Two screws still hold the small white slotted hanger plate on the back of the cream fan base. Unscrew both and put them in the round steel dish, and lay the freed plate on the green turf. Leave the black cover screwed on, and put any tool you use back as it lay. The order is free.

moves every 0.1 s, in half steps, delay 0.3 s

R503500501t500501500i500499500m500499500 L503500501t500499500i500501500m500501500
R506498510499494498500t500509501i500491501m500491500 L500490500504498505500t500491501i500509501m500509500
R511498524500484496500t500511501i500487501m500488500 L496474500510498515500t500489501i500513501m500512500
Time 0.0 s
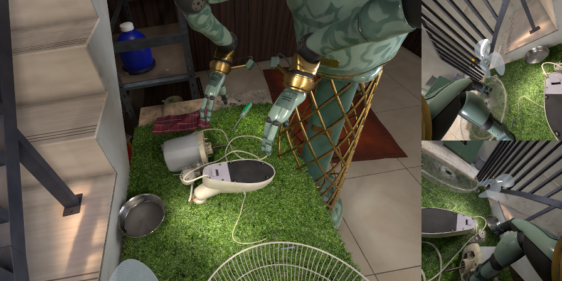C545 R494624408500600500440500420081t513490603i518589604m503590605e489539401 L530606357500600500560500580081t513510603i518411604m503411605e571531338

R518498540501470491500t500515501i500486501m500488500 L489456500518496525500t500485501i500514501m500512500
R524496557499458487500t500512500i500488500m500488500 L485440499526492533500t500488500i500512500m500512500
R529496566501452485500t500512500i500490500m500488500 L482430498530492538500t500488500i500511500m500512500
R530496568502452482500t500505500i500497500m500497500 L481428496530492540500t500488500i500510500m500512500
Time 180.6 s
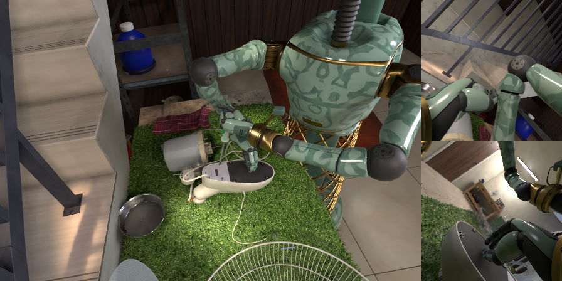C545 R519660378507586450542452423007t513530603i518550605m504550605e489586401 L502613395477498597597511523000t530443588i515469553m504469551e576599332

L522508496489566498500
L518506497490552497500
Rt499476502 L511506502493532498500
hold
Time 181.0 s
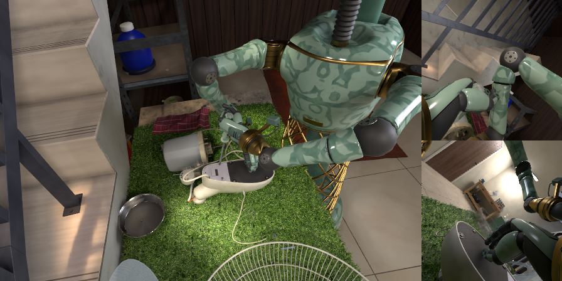C545 R519660378507586449542452423007t513530604i518550605m504550605e489586401 L507614395518506598598511481000t530443588i515469553m505469551e566590341

R496512501t499476503
Rt499476503
Rt499477503
L501506504
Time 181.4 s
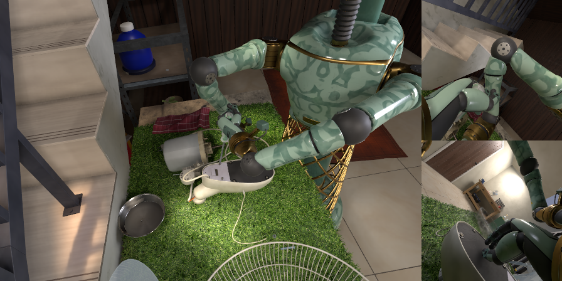C545 R519660378507586449542452423007t513530603i518550605m504550605e489586401 L509614394536511593593509463000t530443588i515469553m505469551e563591345

L499510503504500499500
Rt499478503 L495512508506480500500
L486508509513456499500
L481506507514450497500
Rt500479503 L483508506512454498500
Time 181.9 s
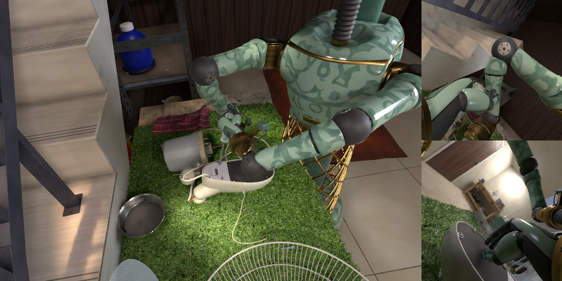C545 R519660379506586449542452423008t513529604i518550605m504550605e489586401 L509615395529510595595510470000t530443588i515469553m505469551e564591343

R496516500t500480503 L484508504512456498500
R496514500 L484508504512458498500e533562474
L481508501514458497500e539588483
L484508502512462498500e536606499
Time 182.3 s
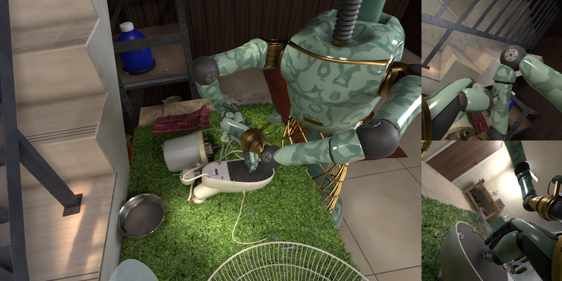C545 R519660379506586449542452423007t512530604i518550605m504550605e489586401 L504614396493503600599512506000t530443588i515469553m505469551e573594334

L489506500512470498500e522572507
L491506499512474498500e500518506
R496514500 L488508502510472498500e486494508
L489510504508472499500e483496511
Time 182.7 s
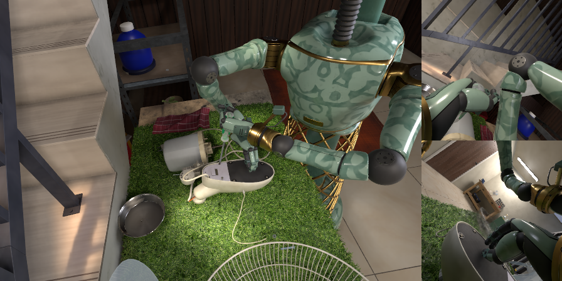C545 R519660379506586449542452423007t512530604i518550605m504550605e489586401 L501613396466497594593511534000t530443588i515469553m505469550e580610332

L489510500510472498500e485504512
L489510498510472498500e485512516
Rt500478502 L489510498510472498500e484516519
L478506493515452499500e472532539
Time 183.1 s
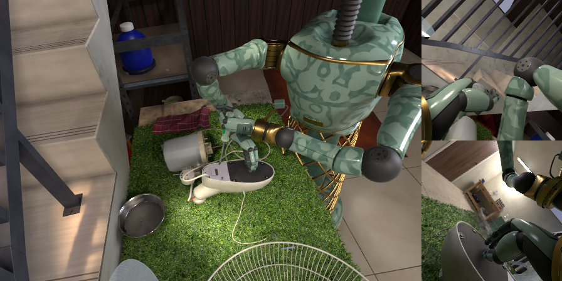C545 R519660379506586449542452423007t512530604i518550605m504550605e489586401 L498612395447494585584509553000t530443588i515469553m505469550e576607334

L472506483522418500500e452556576
Rt501478503 L474508476523406498500e449564601
L482510481518420497500
L490508485515446499500
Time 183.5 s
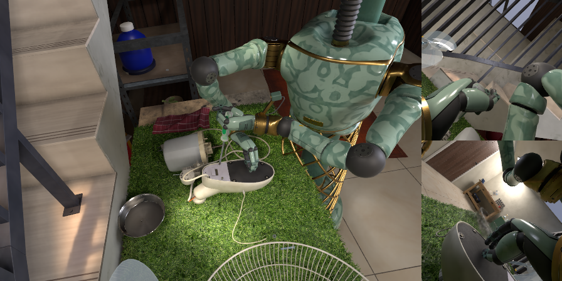C545 R519660378506586450542452423007t512530603i518550605m504550605e489586401 L493611392419487557557504582000t530443588i515469553m505469550e569612343

Rt501479503 L499506492509476501500
L504504499503502501500
L507504506498524501500
L508506514494544500500
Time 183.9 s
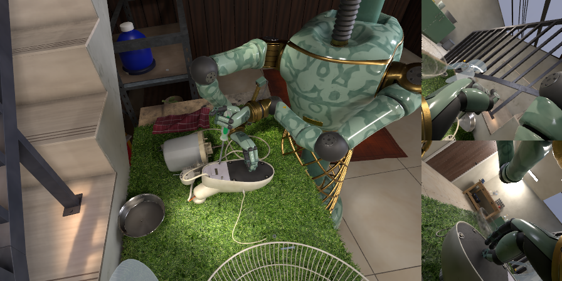C545 R519660379506586449542452423007t513530604i518550605m504550605e489586401 L490611388403485519519496598000t530443588i515469553m505469550e563618357

L512508521489562500500e531462424
L519508521487574501500e531430419
L522508519487576501500e531418430
L521508516489572498500e534442448
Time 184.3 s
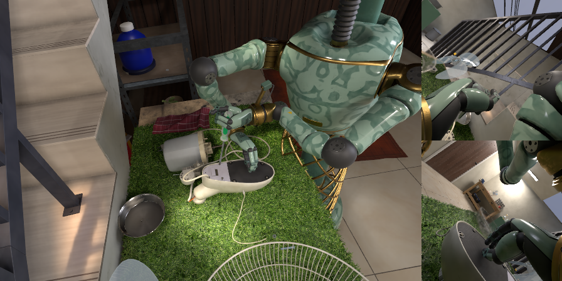C545 R518660378507586449542452423006t513531603i518550605m504550605e489586401 L492611391413486548548501588000t530443588i515469553m504469551e567613346

L519506510490564497500e535476463
Rt499478503 L520504507491556499500
L522506507492550501500
L516508502492540501500
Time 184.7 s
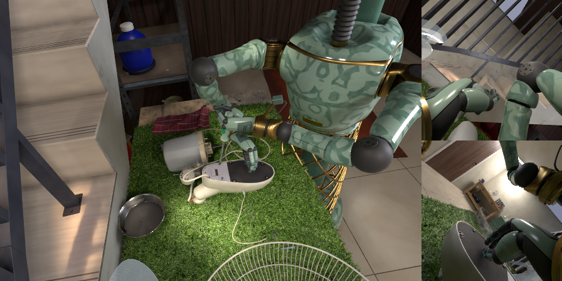C545 R518661378507586450541452423006t513531603i518550605m504550605e489586401 L498612395450493586586508551000t530443588i515469553m504469551e574601334

L511508502491536499500
L512506504493538498500
L518506502494548500500
L522508500489564500500
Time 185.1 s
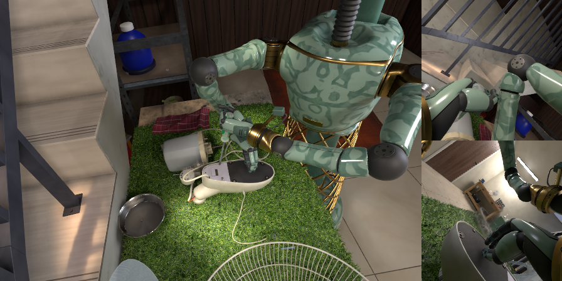C545 R519660378506586450542452423007t513531604i518550605m504550605e489586401 L502613396479499598597511521000t530443588i515469553m505469551e576599332

L523508500487568499500
Rt499477503 L518506497490556497500
L512506498495536498500
L511506502498518501500
